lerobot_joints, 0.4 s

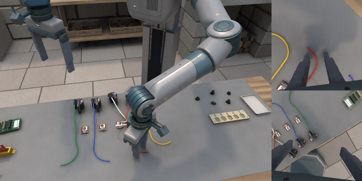R joints 94 11 -79 65 -92 103 -126, 721 -40 1093, 0 0 -100, 0 -100 0, 128. L joints 85 35 -104 64 93 -73 -62, 743 330 845, 0 0 -100, 100 -2 0, 36. Torso joints 729. Camera 1080 513 1498, -63 -38 -68, -52 85 1
{"right_j1.pos": 94.3, "right_j2.pos": 10.7, "right_j3.pos": -78.8, "right_j4.pos": 64.5, "right_j5.pos": -91.5, "right_j6.pos": 102.6, "right_j7.pos": -126.0, "right_grip.pos": 100, "left_j1.pos": 84.8, "left_j2.pos": 34.7, "left_j3.pos": -103.5, "left_j4.pos": 63.8, "left_j5.pos": 93.2, "left_j6.pos": -72.9, "left_j7.pos": -61.9, "left_grip.pos": 28, "t1.pos": 728.8}

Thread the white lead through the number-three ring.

{"right_j1.pos": 94.3, "right_j2.pos": 10.7, "right_j3.pos": -78.7, "right_j4.pos": 64.5, "right_j5.pos": -91.6, "right_j6.pos": 102.7, "right_j7.pos": -126.0, "right_grip.pos": 100, "left_j1.pos": 90.9, "left_j2.pos": 36.6, "left_j3.pos": -102.8, "left_j4.pos": 68.9, "left_j5.pos": 94.9, "left_j6.pos": -78.4, "left_j7.pos": -60.3, "left_grip.pos": 60, "t1.pos": 728.0}
